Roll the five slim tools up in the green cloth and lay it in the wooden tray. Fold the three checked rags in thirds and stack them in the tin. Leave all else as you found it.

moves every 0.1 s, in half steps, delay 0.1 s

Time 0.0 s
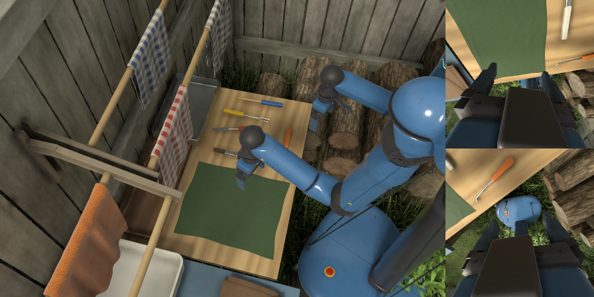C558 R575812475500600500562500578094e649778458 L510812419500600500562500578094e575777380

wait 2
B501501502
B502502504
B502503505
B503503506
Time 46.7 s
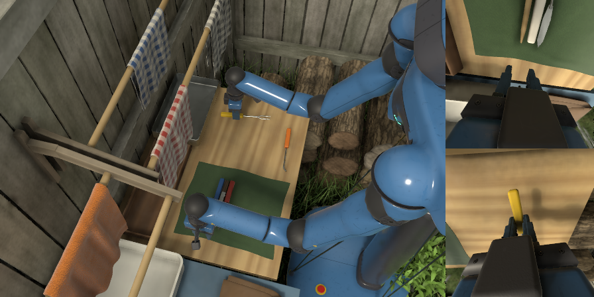C558 R498843501500600500508500600017e571792471 L467840376500600500596500472034e544794358

R487498435498472501500 L478492452
R484498432498470501500 L481494456
R483500426500468500500 L485496463
R483500422500468500500 L489496470500500500503
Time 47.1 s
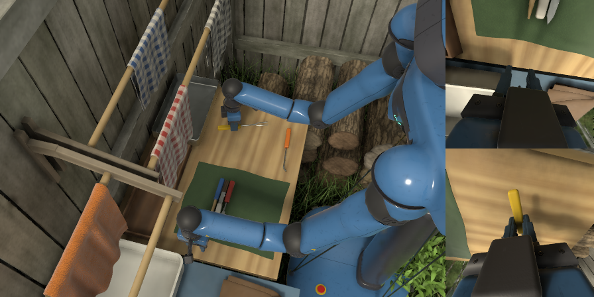C558 R494843486500600500485500599017e571792465 L463839366500600500596500472034e541793355

R483498420500466500500 L491496478
R482498418500464500500 L494498487
R482498416498464501500 L496498495
R479500414498464501500
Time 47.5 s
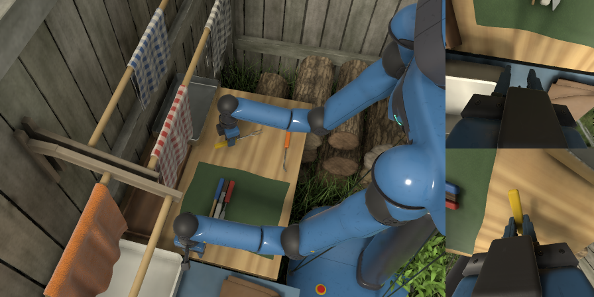C558 R491842468500600500460500591017e570792458 L461838363500600500596500472037e539792354

R479500414500464500500
R481498414500464500500
R481498414500464500500 L502500499
R481498414500466500500
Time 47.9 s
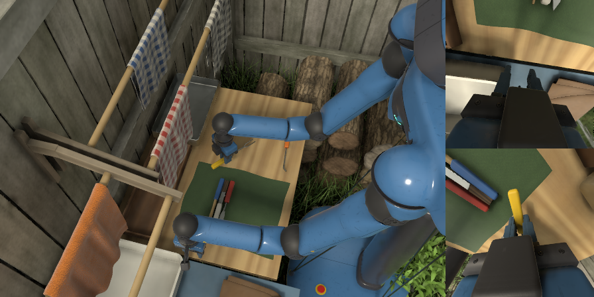C558 R486842449500600500436500577017e566790451 L461838363500600500596500472037e539792354

R482498418498466501500
R481498422498466501500
R482500424500468500500
R483498426500472500500
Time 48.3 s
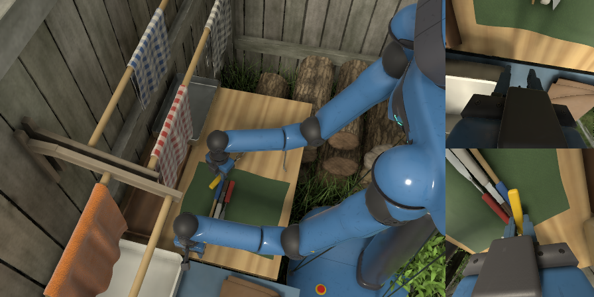C558 R482842431500600500419500558017e561787444 L461838363500600500596500472037e540792354

R484498432498474501500
R486500437498474501500
R486500444500476500500
R487498450500480500500
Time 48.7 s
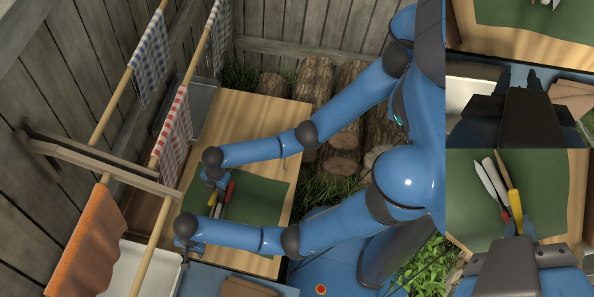C558 R479843419500600500410500543017e557783439 L461838363500600500596500472037e540792354

R489498455500484500500
R491498463500486500500
R494498473498488501500
R496500480498492501500
